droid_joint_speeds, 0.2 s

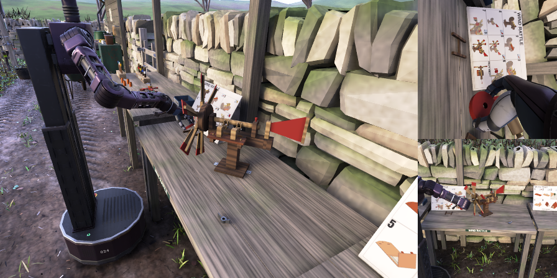R joints 29 54 -58 100 5 -42 19, 524 -267 139, 40 -44 -80, 79 61 5, 48, tips 13 9 105, 20 69 105, 5 70 105, -8 34 48, -18 34 44. Torso joints 806. Base. Camera 243 -1353 617, 31 84 -44, 94 -33 3

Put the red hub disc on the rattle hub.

[-0.31, 0.14, 0.15, 0.33, -0.87, -0.19, 0.13, 0.59, -0.006, 0.001, 0.000, 0.000, 0.000, 0.000, 0.000, 0.000, 0.000, 0.000, 0.000, 0.000, -0.002, 0.005, -0.005, 0.000, 0.000, 0.000, 0.00]
